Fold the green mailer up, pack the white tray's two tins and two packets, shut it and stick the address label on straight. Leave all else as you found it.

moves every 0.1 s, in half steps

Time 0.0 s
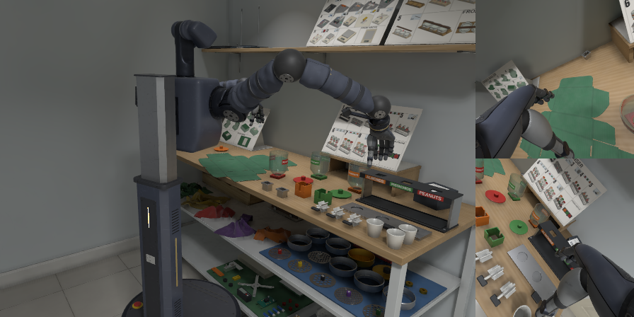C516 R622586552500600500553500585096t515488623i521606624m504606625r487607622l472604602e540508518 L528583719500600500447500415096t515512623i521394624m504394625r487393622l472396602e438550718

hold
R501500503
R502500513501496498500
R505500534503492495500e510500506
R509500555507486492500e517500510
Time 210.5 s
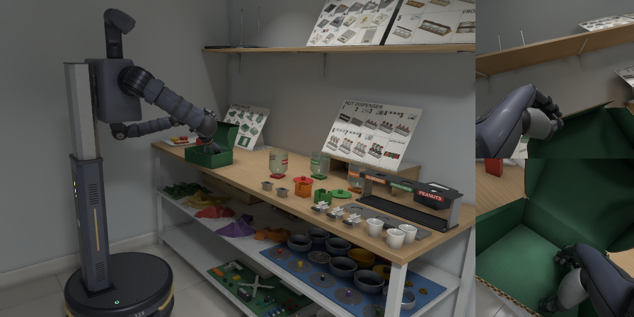C516 R466643743487599509565502576076t515502624i521593625m504593626r487592621l472594608e470575642 L469590774589545508461584464004t516464625i521444626m503445628r487444623l471445611e341606747

L503544476496490507500t502493497i499497500m501503498r501506497l502505499
L504546474495488513500t503492498i499497501m500502499r501506497l502504498
Rm500506501 L505554475491488515500t504501499i499491500m500491499r501498497l503492498
Rm500505501 L504560477488490516500t505511499i500485499m501481499r501491498l502482497
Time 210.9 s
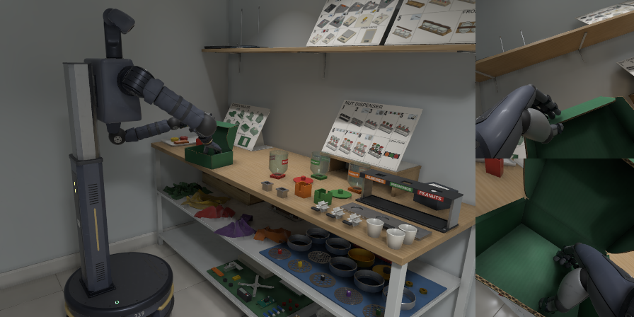C516 R466643743487599509565502576076t515502624i521593625m503594626r487592621l472594608e470575642 L467595770586549517460584463017t513469625i520438626m503436629r487434624l471439611e341609735

L505552484490494513500t505520498i500483499m501481496r501484496l503476496
Rm500504502 L503522499t499517500i501487499m501486497r501483497l501486499
Li501493500m500496499r501488497l500492500
Li501498500r500495498l499499501
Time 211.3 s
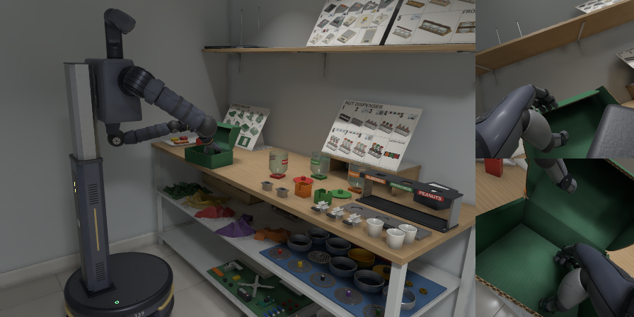C516 R466643743486599509565502576076t515502624i521593625m505593625r487592621l472594608e470575642 L467601767583553518457580459050t517485624i521422625m504418625r489417620l474419609e341610731

Rm499504502 Lt499500501m500503501r499500501
Lm500504500r499504502
Lr499505502
Lm500505499
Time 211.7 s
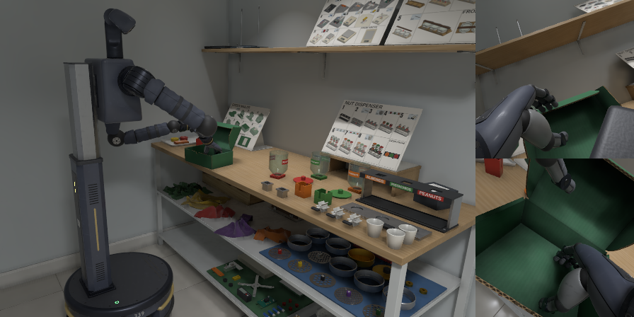C516 R466643743486599509565502576076t515502624i521593625m505593625r487592621l472594608e470575642 L467601767583554517457580458051t516486625i521421625m504419626r488417621l473418609e341610731

Rm498504502 Lr500503501
Lr500503501
Rm498503502 Lm499503500r500503501
Lr500503500
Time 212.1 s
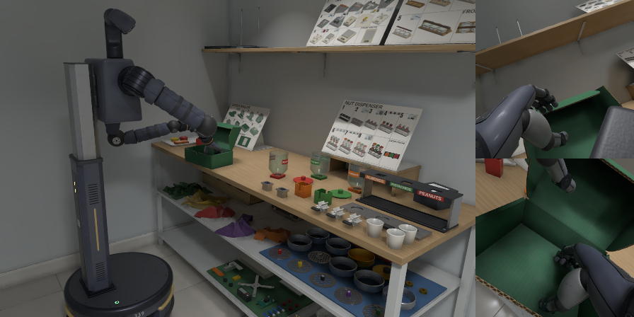C516 R466643743486599509565502576076t515502624i521592625m504593625r487592621l472594608e470575642 L467601768583554517457580458050t516486625i521421625m504421625r488419622l473418609e341610731

Lr500503500
Lr500503500
Rm499503502
hold
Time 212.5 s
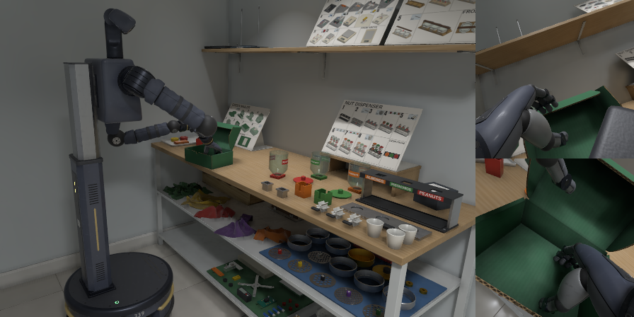C516 R466643743486599509565502576076t515502624i521593625m504592625r487592621l472594608e470575642 L467601768583554517457580458049t516486625i521421625m503422625r488420622l473418609e341610731

Lm500500499
Lr499503499
Lm501500500
Lm501499501
hold
Lm500499500
Rm499502502
Lr500503500
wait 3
Lr500504499
L503488502496500502500
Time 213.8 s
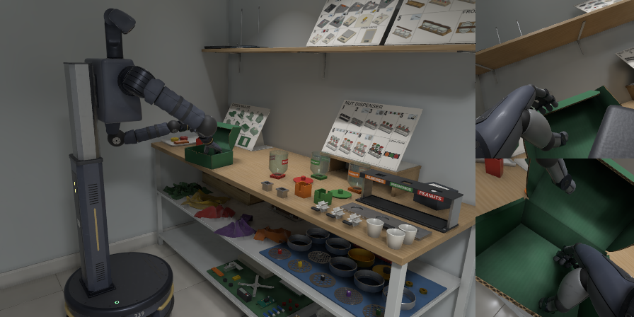C516 R466643743486599509565502576075t515502624i521593625m504592625r487592621l472594608e470575642 L467601767582554517456580458050t516486625i521421625m504421625r487420621l473418609e341610731

L500458500490502505500
L497436498486504508500r500502500e494480580
L493432496485506510500e498474585
L480438495486506508500e489476566
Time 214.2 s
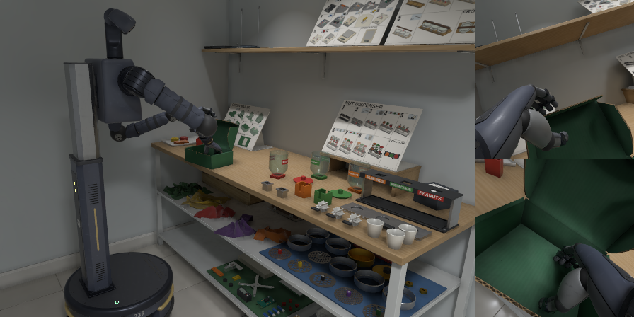C516 R466643743486599509565502576075t515502624i521592625m504592625r487592621l472594608e470575642 L465587766580560509451573452050t516486625i521421625m504421625r487423621l473418609e340606745

L459448494r500499501e471484541
L446452493r500497501e457488528
L440454495e453488523
L456466499e465488516
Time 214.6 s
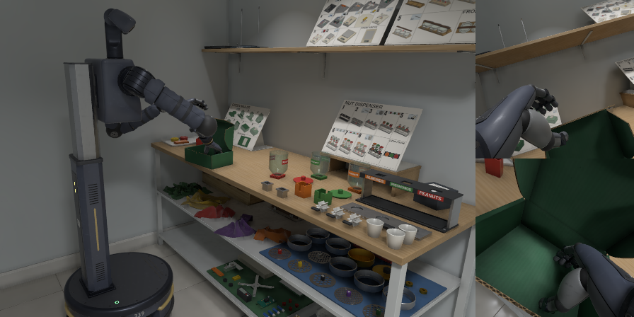C516 R466643743486599509565502576075t515502624i521592625m504592625r487592621l472594608e470575642 L452576764579560507450572451050t516486625i521421625m504421625r487420622l473418609e332603752

L483486501e484494507
Rm499502501 Le496498502
hold
hold
hold
